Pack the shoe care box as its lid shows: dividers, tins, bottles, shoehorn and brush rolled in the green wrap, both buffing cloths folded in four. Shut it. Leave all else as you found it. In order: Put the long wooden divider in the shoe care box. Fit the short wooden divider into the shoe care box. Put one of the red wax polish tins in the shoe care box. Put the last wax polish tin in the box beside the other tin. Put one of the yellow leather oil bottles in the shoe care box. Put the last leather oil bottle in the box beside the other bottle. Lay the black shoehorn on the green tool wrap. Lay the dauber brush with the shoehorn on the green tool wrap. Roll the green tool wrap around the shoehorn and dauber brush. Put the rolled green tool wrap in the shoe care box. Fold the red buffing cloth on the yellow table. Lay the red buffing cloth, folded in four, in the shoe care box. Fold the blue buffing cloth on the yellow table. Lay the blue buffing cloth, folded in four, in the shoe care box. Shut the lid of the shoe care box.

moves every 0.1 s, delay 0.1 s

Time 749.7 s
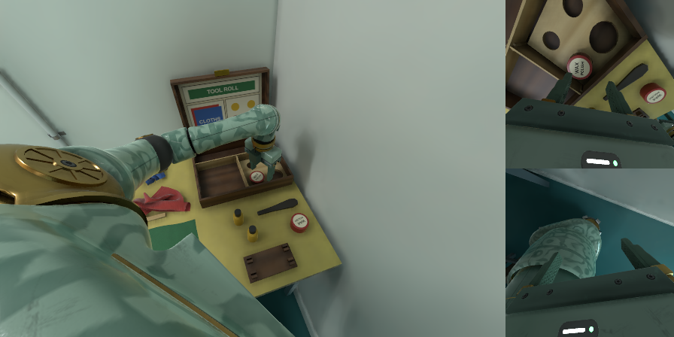C549 R557699222500600500576500435110e524611167 L508633358500600500574500432064e441584331 E541549

L526499465500501500504
L525499465e521509496
L526498466500501500500
L526499466
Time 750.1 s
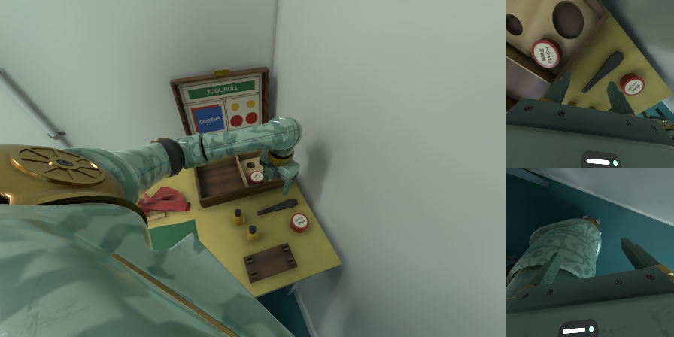C549 R557699222500600500576500435110e524611167 L519632344500600500573500432068e448586331 E541549

L526499466499501500504
L524500467499501500500
L522503470
L517512477500501500500e517512487
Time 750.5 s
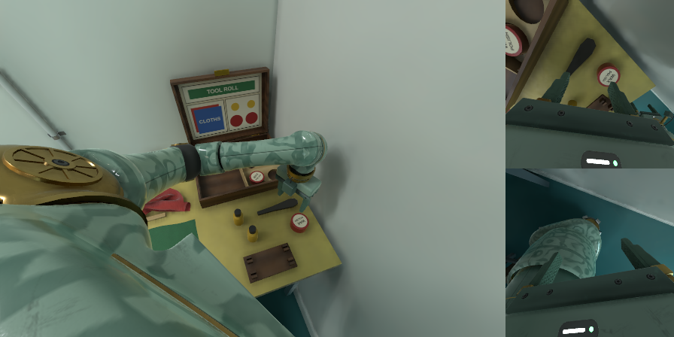C549 R557699222499600500576500435110e524611167 L530632330500600500572500431072e459588329 E541549

L512519485
L507520491
L504515495
L501508498
